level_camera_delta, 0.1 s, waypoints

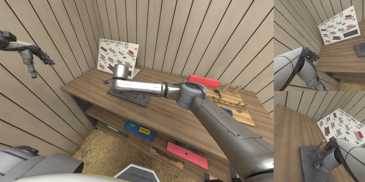R -134 457 503, 0 100 4, -34 -4 94, 0, tips 17 40 134, 18 60 136, 7 49 68, -11 46 60. L -457 232 400, 0 100 0, 12 0 -99, 104, tips 9 10 133, 25 -112 135, 6 -113 135, -11 -113 131. Base. Camera 516, 0 69 72, 100 0 0

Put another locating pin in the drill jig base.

R500506500t499514495i502486494m500500500r500499501 L500500500500501500500 B500501501
